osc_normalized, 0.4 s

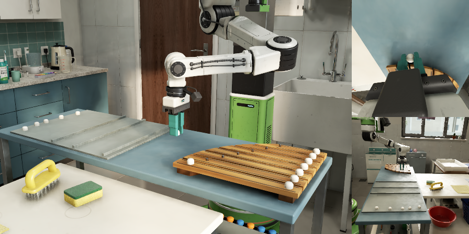R 672 31 93, 0 0 -100, -100 1 0, 21. Base. Camera 1676 675 470, -81 -52 -27, -54 84 0

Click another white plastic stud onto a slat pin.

[0.177, 0.559, -0.006, 0.000, 0.000, 0.000, 1.00, 0.000, 0.000, 0.000]
